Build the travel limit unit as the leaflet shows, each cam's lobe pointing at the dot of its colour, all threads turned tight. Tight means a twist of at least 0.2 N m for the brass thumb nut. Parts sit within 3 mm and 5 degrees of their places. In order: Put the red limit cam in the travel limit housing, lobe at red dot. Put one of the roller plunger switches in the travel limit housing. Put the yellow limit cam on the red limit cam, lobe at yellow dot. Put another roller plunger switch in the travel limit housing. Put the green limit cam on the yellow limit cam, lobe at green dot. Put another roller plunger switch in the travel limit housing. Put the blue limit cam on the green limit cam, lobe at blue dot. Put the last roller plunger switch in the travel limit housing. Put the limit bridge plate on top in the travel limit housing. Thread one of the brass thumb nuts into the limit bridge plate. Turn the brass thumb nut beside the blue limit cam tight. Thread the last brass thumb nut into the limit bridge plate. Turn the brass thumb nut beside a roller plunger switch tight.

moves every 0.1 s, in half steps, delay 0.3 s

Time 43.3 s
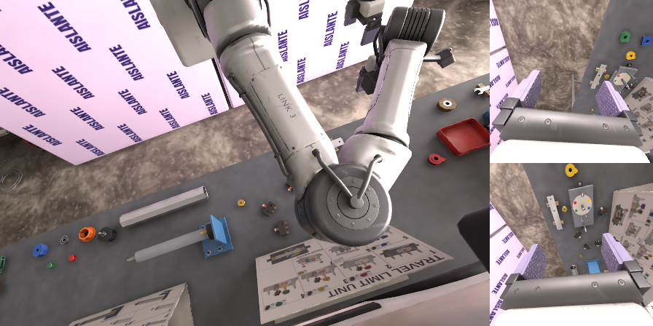C563 R555625340500600500529500404094e515585269 L563637419500600500530500404094e524604489

hold
B500500498
B500500494
B500500487
B500500480
B500500473
B500500467
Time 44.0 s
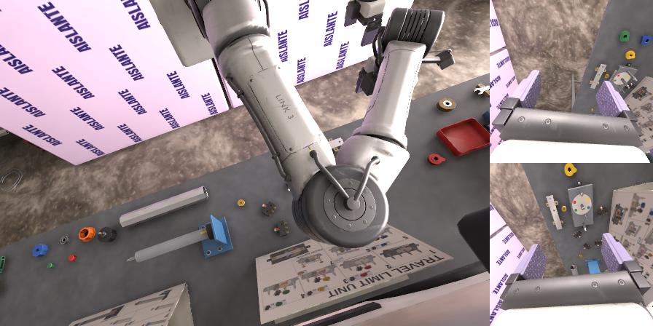C563 R553625338500600500528500404094e513585268 L564637417500600500528500404094e526604488

B500500461
B500500455
B500500449
B500500444
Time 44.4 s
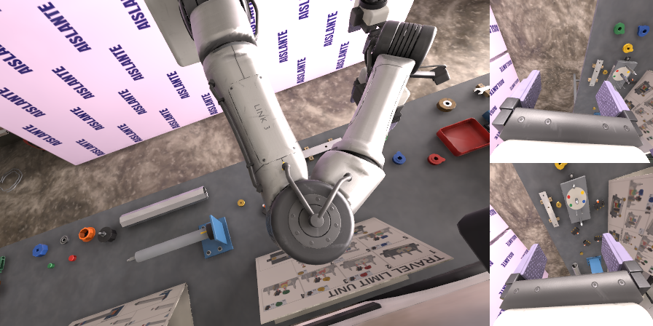C563 R545625328500600500517500401094e499585263 L564637405500600500517500401094e533604481

B500500439
B500500434
B500500430
B500500426
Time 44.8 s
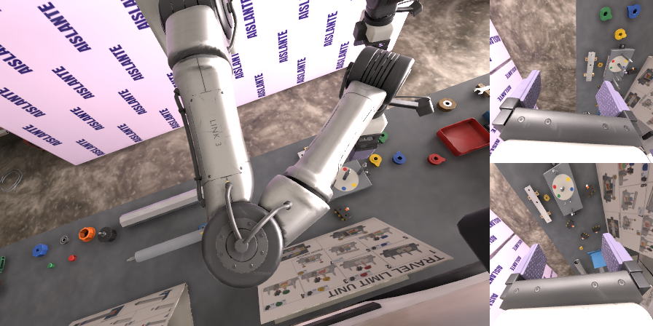C563 R531625313500600500500500400094e476585257 L562637386500600500500500400094e544604467

B500500423
B500500420
B500500418
B500500415
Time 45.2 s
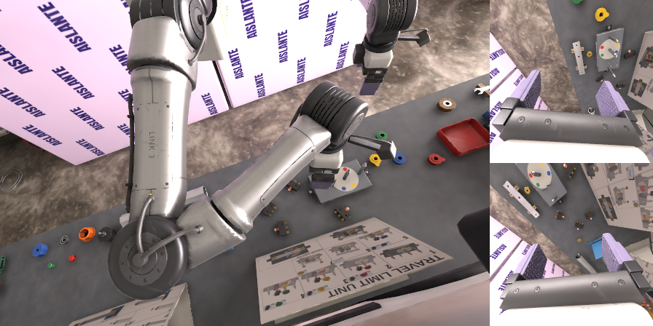C563 R512625300500600500481500402094e443585255 L557637365500600500481500402094e555604445

B500500414
B500500413
B500500413
B500500412
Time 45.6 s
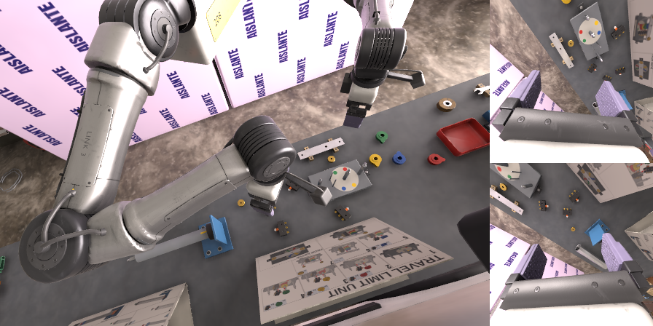C563 R480625287500600500454500411094e406585262 L541637337500600500455500411094e562604419

B500500413
B500500415
B500500417
B500500418
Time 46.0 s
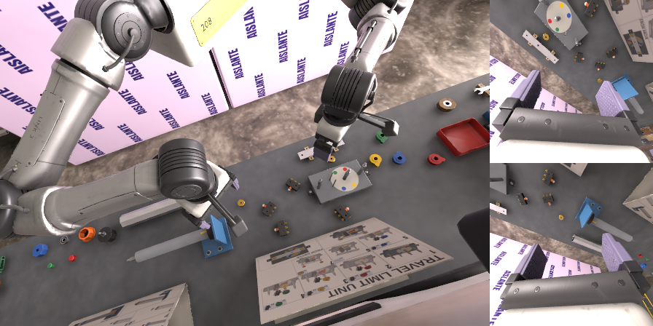C563 R449625284500600500433500426094e371585279 L521637317500600500433500425094e562604390

B500500421
B500500424
B500500427
B500500431
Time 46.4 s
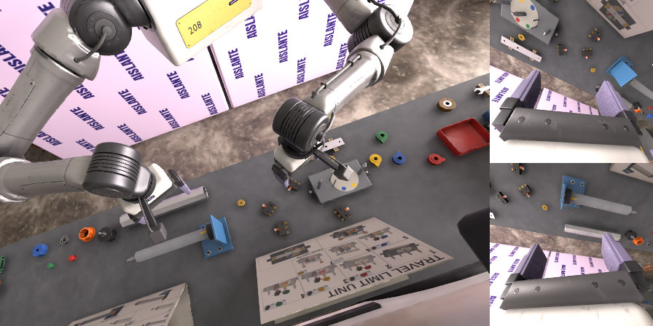C563 R420625288500600500417500444094e343585302 L498637303500600500418500443094e555604364

B500500437
B500500442
B500500446
B500500451
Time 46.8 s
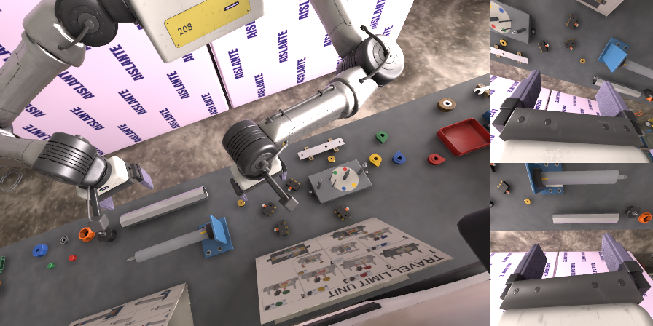C563 R400625296500600500409500459094e324585326 L479637297500600500409500459094e544604344

B500500457
B500500464
B500500470
B500500477
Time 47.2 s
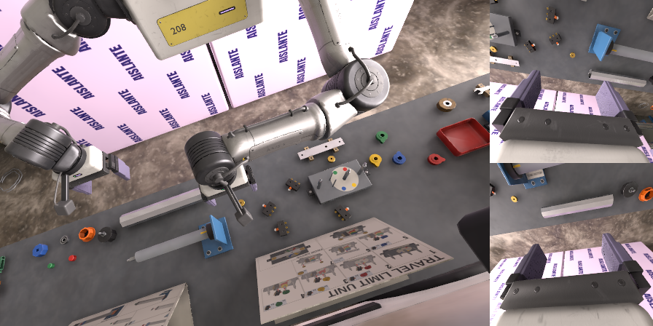C563 R383625305500600500403500474094e314585346 L461637294500600500404500474094e534604331

B500500483
B500500490
hold
hold
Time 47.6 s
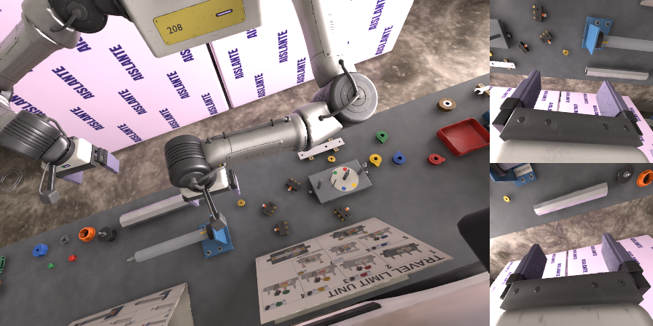C563 R377625310500600500402500480094e310585356 L454637293500600500402500480094e529604326

L504502501500502500462
L521508506500508500500
L544518512500514500500
L573528518500524500500
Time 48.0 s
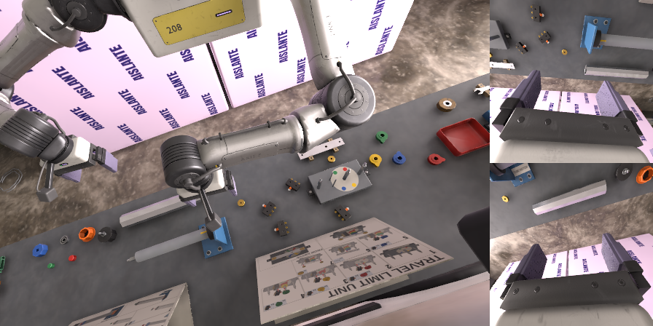C563 R377625310500600500402500481094e310585357 L455637294500600500402500481094e528604325

L592536523500532500500
L602540526500536500500
L604542527501538498500
L601540527501538498500
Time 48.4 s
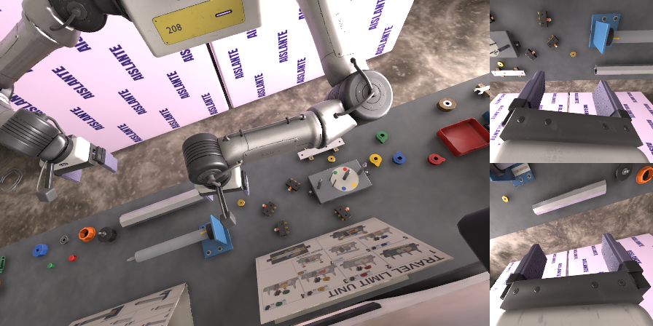C563 R377625310500600500402500481094e310585357 L468642297500600500400500497073e542606330

L601540527500536500500e590490554
L604540527500536500500e587486557
L604540527500536500500e582484561
L601540527502536501500
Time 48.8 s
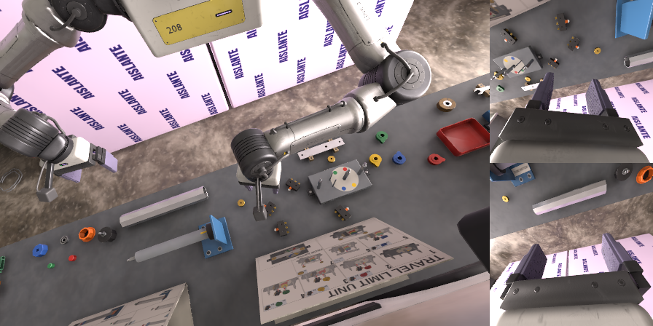C563 R377625310500600500402500481094e310585357 L492652304500600499404500528056e562606341

L602540526503536500500
L602540526501536498500
L602540526500536500500
L601540527500536500500
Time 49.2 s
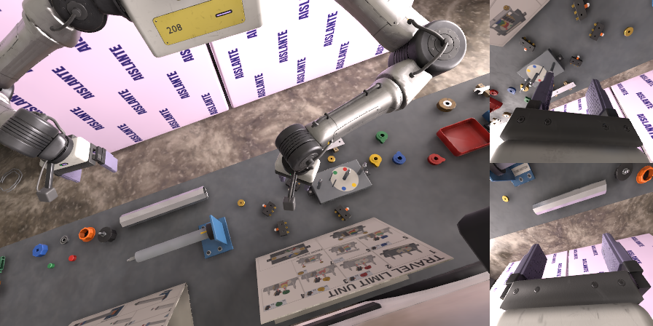C563 R377625310500600500402500481094e310585357 L512659309500600500413500549056e578602355

L601540527500536500500
L602540526500536500500
L604540527500536500500e536472554
L604540527500538500500
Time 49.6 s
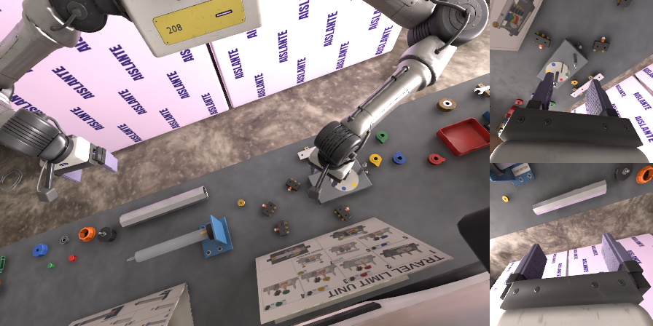C563 R377625310500600500402500481094e310585357 L536669315500600500432500573056e589598369

L602538526498538499500
L602540526498536499500
L601540527500536500500
L602540526500536500500
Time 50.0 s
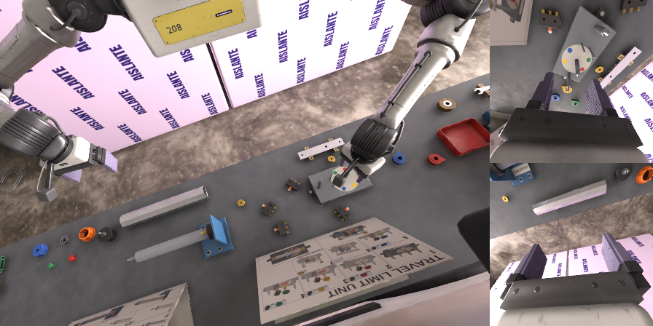C563 R377625310500600500402500481094e310585357 L555676320500600500451500587056e596593380

L602540526500536500500
L602540526500538500500
L602540526498538499500
L604540527498536499500
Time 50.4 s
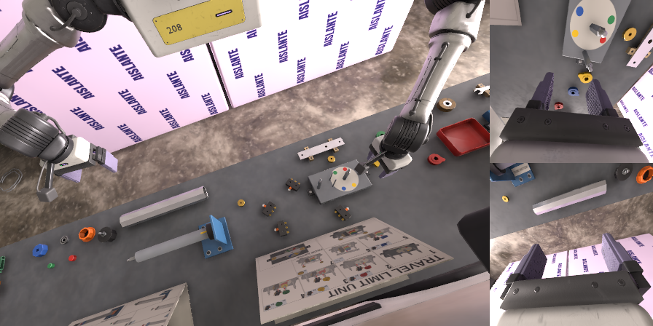C563 R377625310500600500402500481094e310585357 L577685326500600500475500597056e599591388

L603538529500536500500e500502503
L601538527500538500500
L602538523498538499500
L601542527500538497500
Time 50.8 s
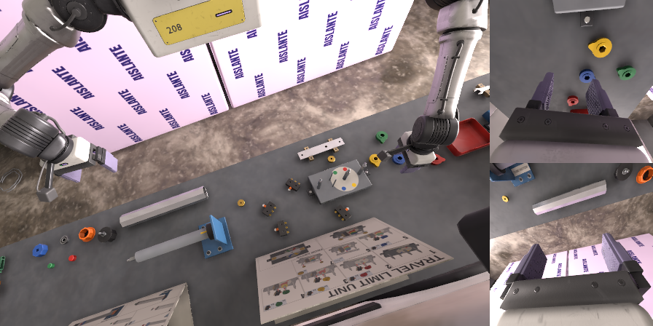C563 R377625310500600500402500481094e310585357 L601694333499600500505500600056e599591391

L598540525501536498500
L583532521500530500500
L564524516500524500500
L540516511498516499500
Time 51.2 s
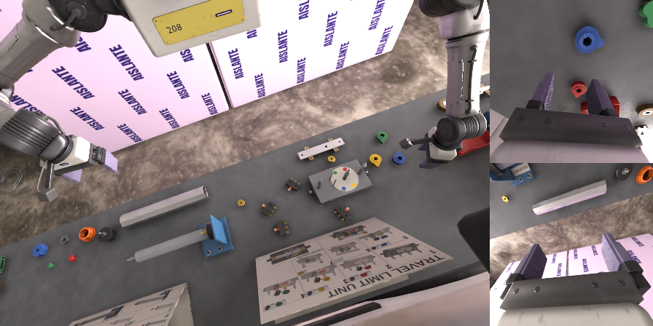C563 R377625310500600500402500481094e310585357 L622703338500600500531500595056e596597389

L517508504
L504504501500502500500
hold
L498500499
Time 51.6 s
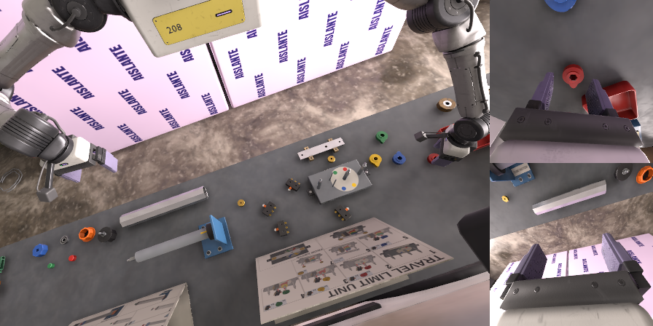C563 R377625310500600500402500481094e310585357 L630706340500600499540501592056e593603387

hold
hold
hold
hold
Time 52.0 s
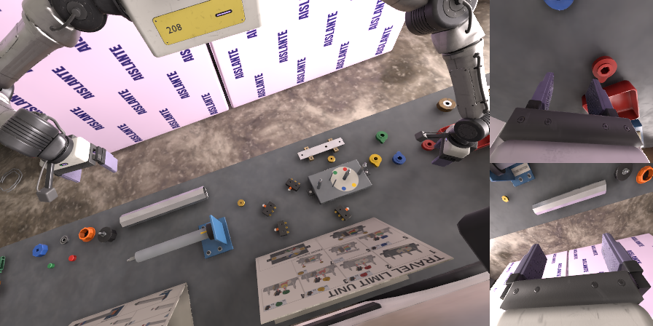C563 R377625310500600500402500481094e310585357 L629706340500600500540500592056e593603387

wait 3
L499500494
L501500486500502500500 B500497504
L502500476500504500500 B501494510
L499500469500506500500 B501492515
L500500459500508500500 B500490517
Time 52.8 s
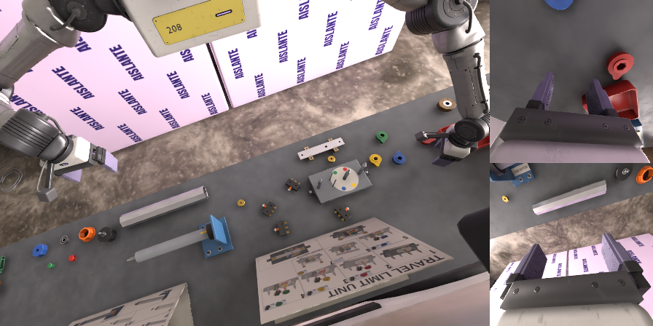C563 R377625310500600500402500480094e310585356 L630706339500600500540500592056e592604386

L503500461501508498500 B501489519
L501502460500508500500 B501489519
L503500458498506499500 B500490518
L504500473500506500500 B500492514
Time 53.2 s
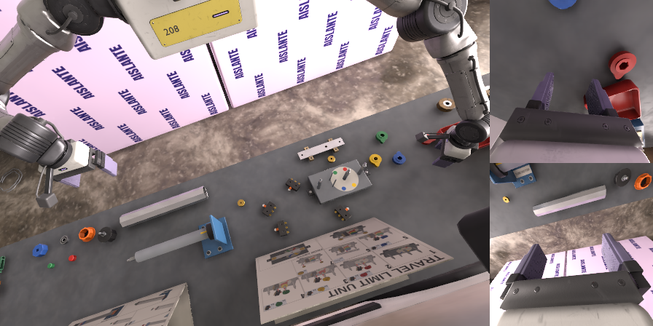C563 R377625305500600501403500475094e308585348 L629706340500600500540500591056e585607384

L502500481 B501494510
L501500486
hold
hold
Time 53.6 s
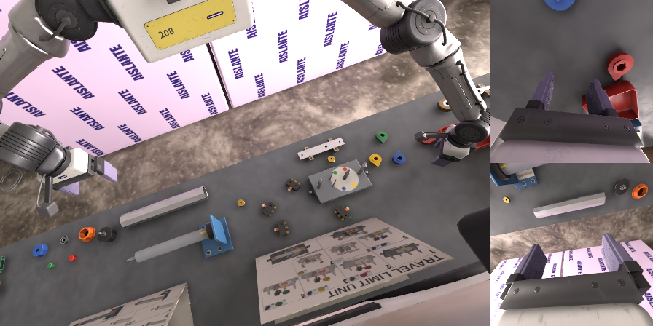C563 R378625301500600501404500472094e308585341 L629706340500600500541500591056e577611380

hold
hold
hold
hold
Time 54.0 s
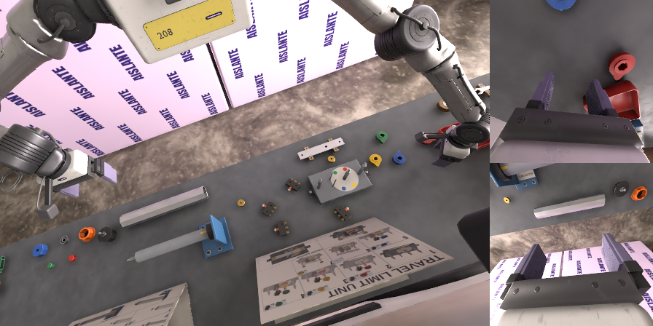C563 R379625301500600500404500471094e308585341 L629706339500600500540500592056e576611379

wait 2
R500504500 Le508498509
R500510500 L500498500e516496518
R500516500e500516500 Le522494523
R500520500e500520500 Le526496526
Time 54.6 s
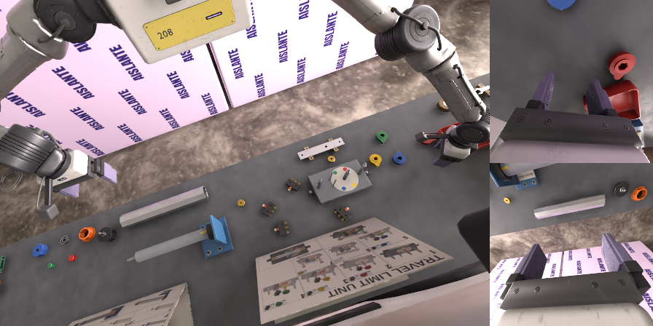C563 R378625301500600500404500471094e308586341 L629706339500600500540500592056e577611379

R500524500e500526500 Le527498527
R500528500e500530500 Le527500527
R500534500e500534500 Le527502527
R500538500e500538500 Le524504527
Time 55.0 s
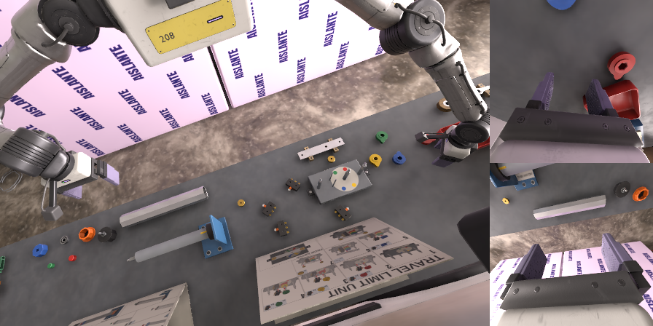C563 R378629301500600500404500471094e308590341 L629706339500600500540500592056e582611385

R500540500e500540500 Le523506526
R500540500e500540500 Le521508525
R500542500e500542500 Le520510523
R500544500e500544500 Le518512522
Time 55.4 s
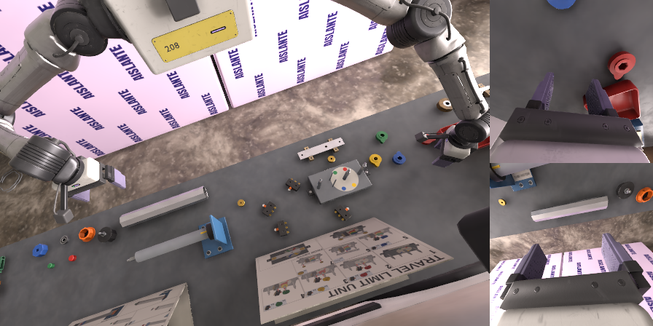C563 R378636301500600500404500471094e308598341 L629706340500600500540500592056e587611390

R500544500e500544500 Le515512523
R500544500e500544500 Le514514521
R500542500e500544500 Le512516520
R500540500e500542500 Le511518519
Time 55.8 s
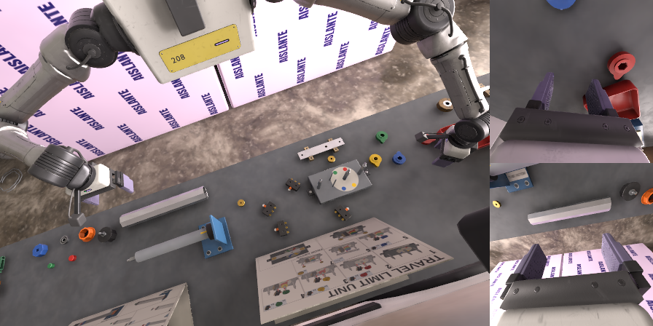C563 R378647301500600500404500471094e308607341 L629706339500600500540500592056e591614395

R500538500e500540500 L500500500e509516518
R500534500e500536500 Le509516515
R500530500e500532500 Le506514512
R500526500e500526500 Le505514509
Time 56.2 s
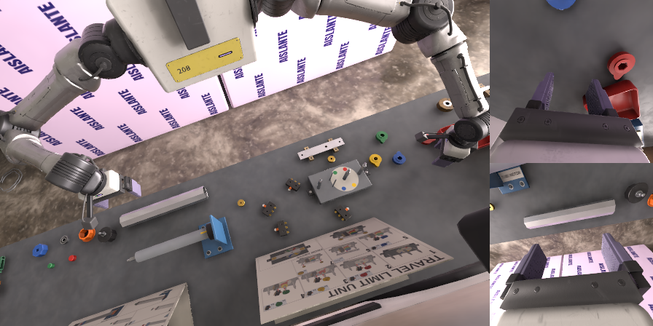C563 R378656301500600500404500471094e308616341 L629705339500600500540500592056e593617399

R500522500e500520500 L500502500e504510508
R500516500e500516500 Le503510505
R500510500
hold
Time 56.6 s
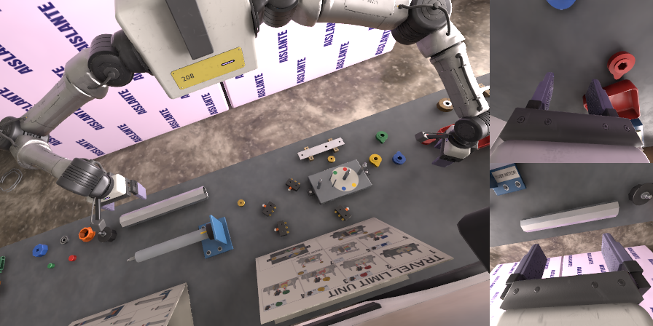C563 R378661301500600500404500471094e308621341 L629706340500600500540500592056e594620402

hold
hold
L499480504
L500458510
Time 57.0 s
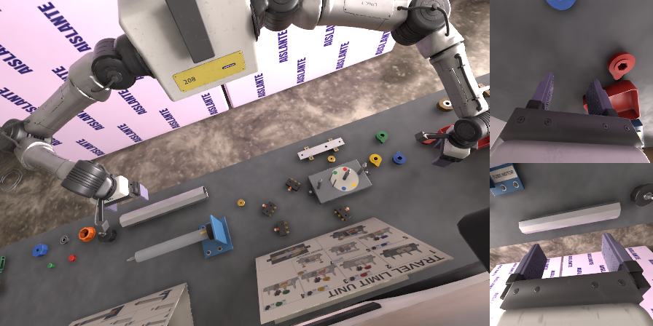C563 R378662301500600500404500471094e308623341 L629706340500600500540500592056e594620402

L503434528
L501426547
L499444558500498500500
L499482558
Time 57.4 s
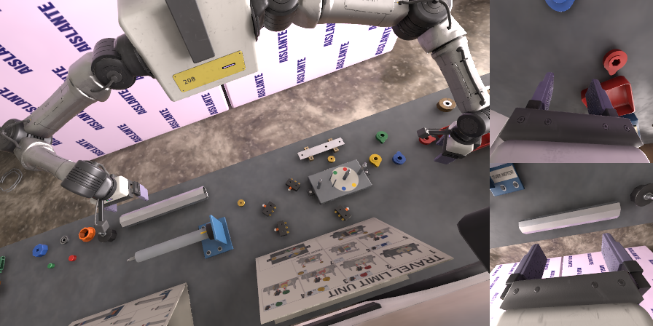C563 R378662301500600500404500471094e308623341 L629695343500600500540500592056e596616408

L497532554
L498568550
L497574542502498501500
L498558532
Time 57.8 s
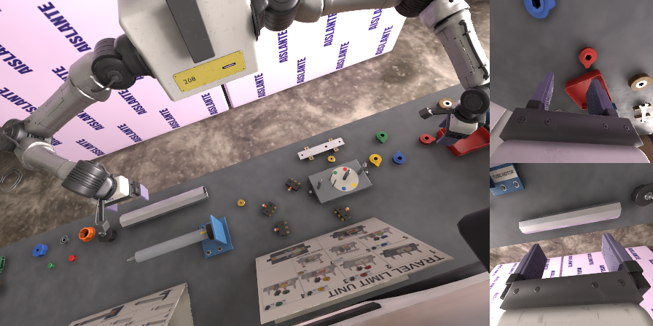C563 R378662301500600500404500471094e308623341 L629693354500600500539500592056e596610419

L501534518
L501516508
L500506503
hold
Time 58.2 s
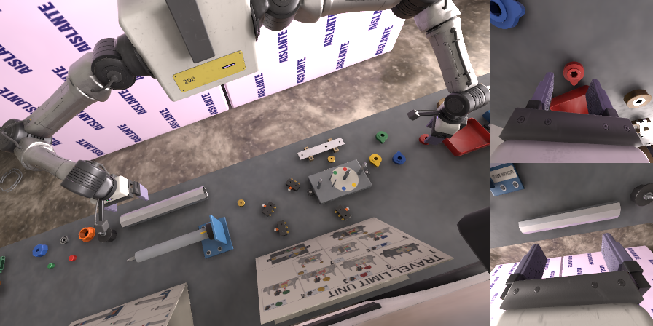C563 R378662301500600500404500471094e308623341 L629705361499600500539500592056e596613419

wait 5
L502500501
hold
hold
hold
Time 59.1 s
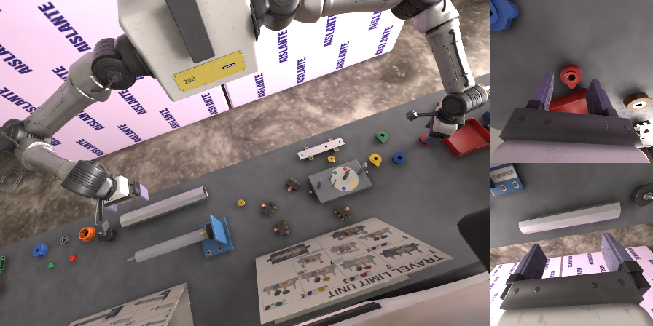C563 R378662301500600500404500471094e308623341 L629706361500600500539500592056e596613419

L500508500
L502518501500502500500
L502528501
L500532500500500500460
L498524499500500500460
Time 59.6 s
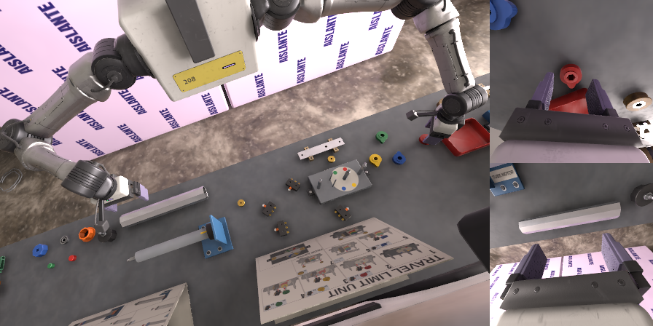C563 R378662301500600500404500471094e308623341 L629708362500600500539500592056e596614419

L500514500498500499460
hold
L500502500500500500460
L498500499500500500460
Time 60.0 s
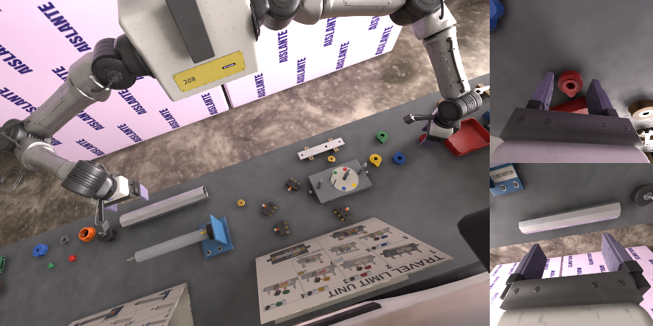C563 R378662301500600500404500471094e308623341 L629713361500600500539500592046e595617417

hold
hold
hold
hold
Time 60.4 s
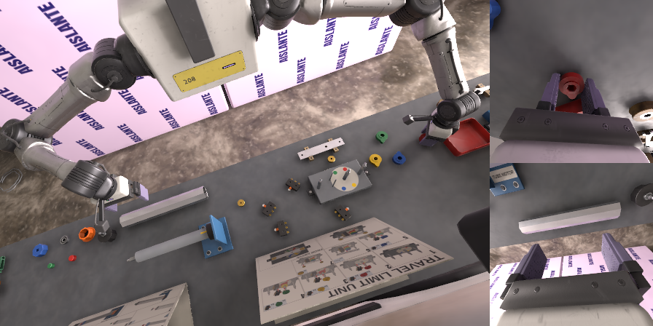C563 R378662301500600500404500471094e308623341 L629713361500600500539500592039e595617417

hold
L494482498500498500500
L485462493500492500500
L458452482500476500500
L430454469502460501500
L410456459500452503500
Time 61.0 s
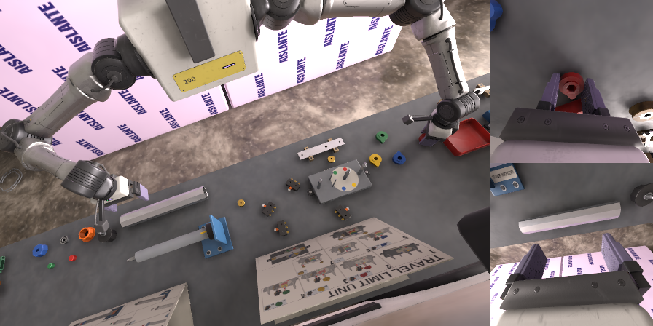C563 R378662301500600500404500471094e308623341 L628711361500600500538500592039e596614419

L404460456499448502500
L404460456500446500500
L404460456500446500500
L404462456500446503500
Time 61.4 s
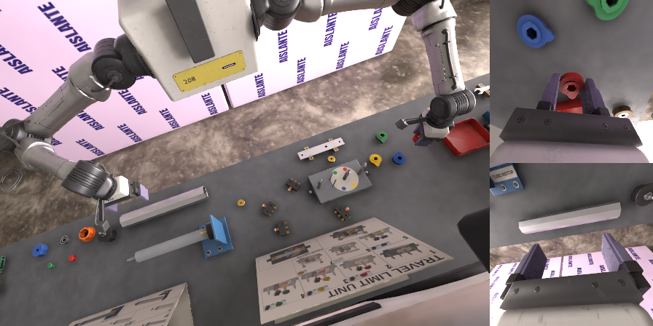C563 R378662301500600500404500471094e308623341 L613701354500600500510500599039e596611421

L401462457500446503500e503500474
L403460455500448500500
L405460455500448500500
L403468458502446501500
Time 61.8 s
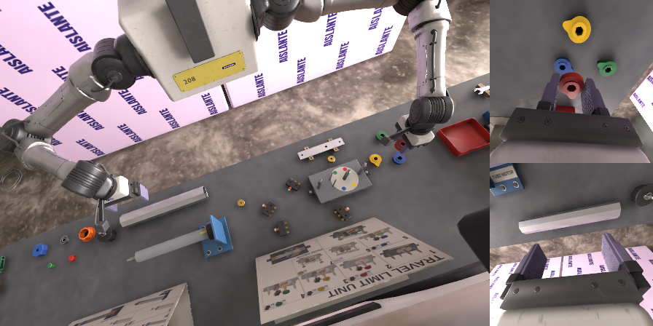C563 R378662301500600500404500471094e308623341 L593692345500600500471500596039e596611418

L401474457502444501500
L398484454500444500500
L403494455499444502500
L419500463499454502500
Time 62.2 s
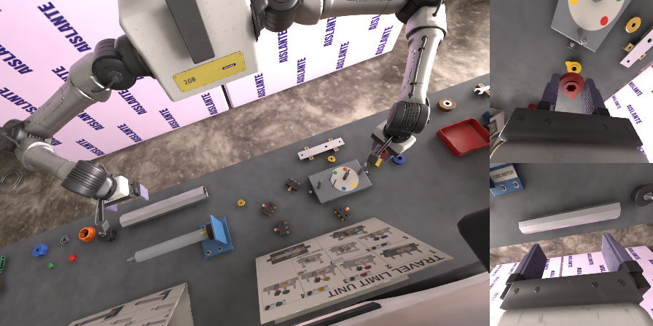C563 R378662301500600500404500471094e308623341 L570684335500600500433500574039e596614408

L440502475500466500500
L469506488500482500500
L491510495
L500510500
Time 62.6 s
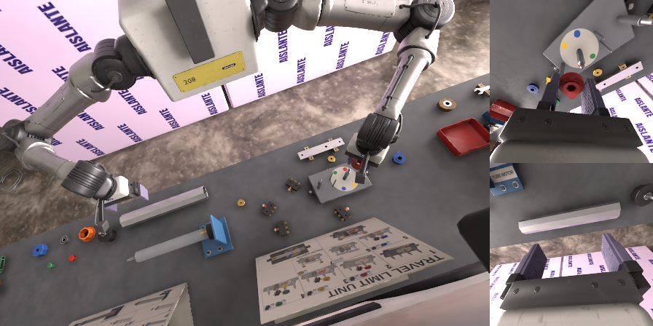C563 R378662301500600500404500471094e308623341 L553683327500600500412501548039e594620396

L500506500e500498497
L500504500e499494494
hold
hold
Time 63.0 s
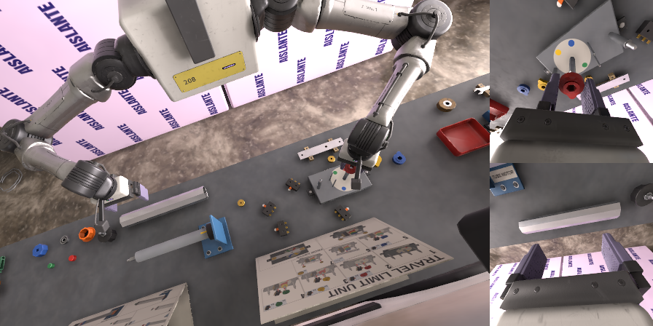C563 R378663301500600500404500471094e308623341 L551685326500600500411500545039e593621394

hold
hold
L500504500
L499508502
L497520503
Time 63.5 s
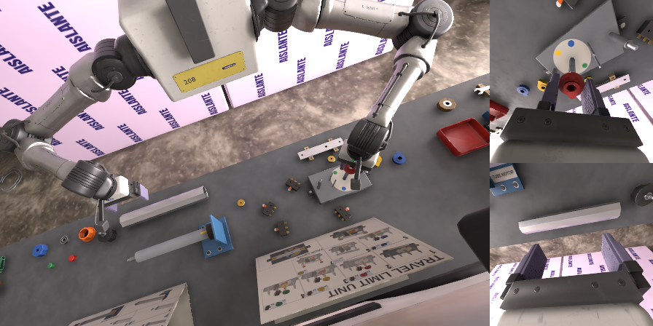C563 R378662301500600500404500471094e308623341 L551686326500600500411500545039e593620394

L499532502500498500500
L500544500
L500552500
L500558500
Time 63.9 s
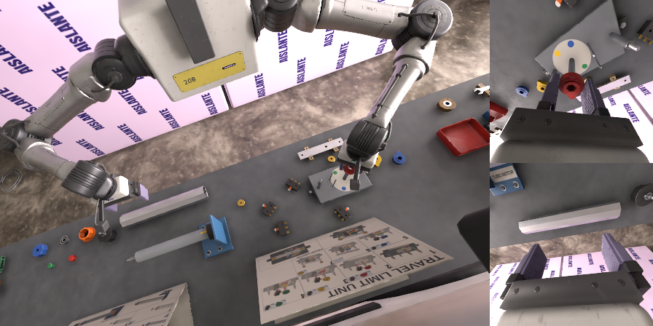C563 R378662301500600500404500471094e308623341 L551690326500600500411500545039e593622394

L500556500
L500542500
L500522500500500500510
L502510501
